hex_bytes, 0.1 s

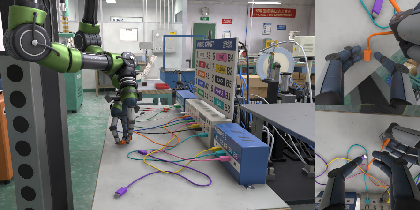R -99 293 925, 0 100 0, -27 0 96, 23, tips 0 -20 145, 12 19 147, -12 19 146. L -138 358 984, 8 90 -42, -48 -34 -81, 28, tips 0 24 145, 12 -23 147, -12 -20 145. Base. Camera 383, 0 22 98, 100 0 0

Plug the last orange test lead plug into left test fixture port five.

800800800800800800D16800800800800800800800800800800800800800800800C07800800800800800800800800800800800800
